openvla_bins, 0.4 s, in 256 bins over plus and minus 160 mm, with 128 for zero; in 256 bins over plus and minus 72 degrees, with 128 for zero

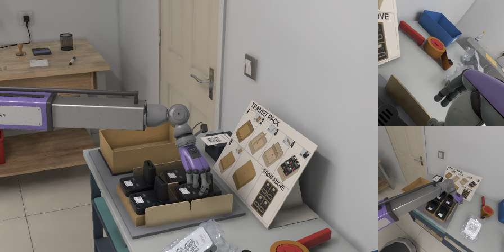R 33 190 1640, -2 92 40, 50 35 -79, 28, tips 15 26 122, 24 69 123, 6 69 123, -9 31 78, -19 32 70. Base. Camera 945, 2 -92 -40

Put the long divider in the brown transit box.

128 132 129 128 128 128 62 128 132 127 128 126 128 128 126 127 128 128 128 129 128 127 128 128 128
